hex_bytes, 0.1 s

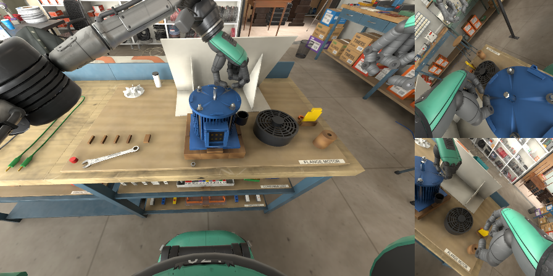R 320 133 244, -1 100 1, -21 -1 98, 11, tips 17 29 106, 17 66 108, 6 43 74, -10 41 66, -21 39 60. L 64 227 374, 0 100 2, -97 0 23, 2, tips 23 -36 105, 18 -62 107, 7 -43 71, -10 -41 62, -21 -39 56. Base. Head -2 43. Camera 411, 0 78 63, 100 0 0

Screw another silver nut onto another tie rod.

800800800800800800E338008008008008008008008008008008008008008008007FB8108117EE80B59FCE67C981C7FF800800800800800800801802812804806811804803800800800
